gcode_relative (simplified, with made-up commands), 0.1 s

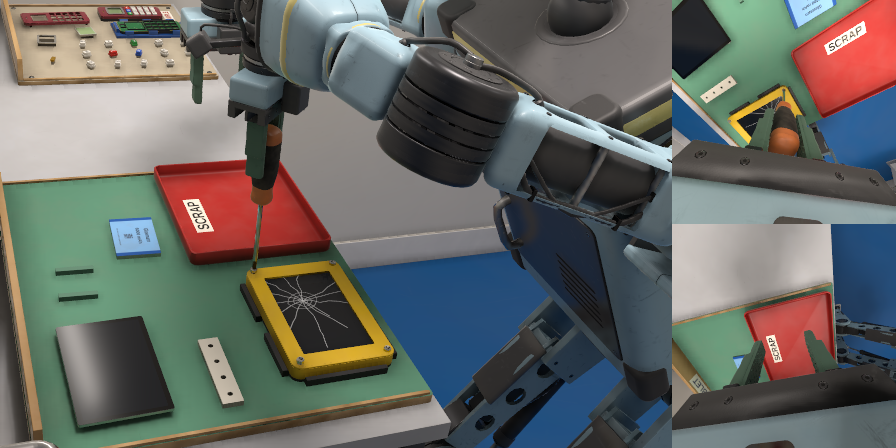R 417 -374 165, -2 -1 -100, -100 0 2, 56. L 436 -109 195, -1 0 -100, -68 -74 0, 29. Base. Camera 758 813 708, -36 -78 -52, -93 35 13

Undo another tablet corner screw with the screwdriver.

T2 G91 G1 X0.4 Y0.4 Z0.0 A-0.1 B-0.1 C12.8 S0.0
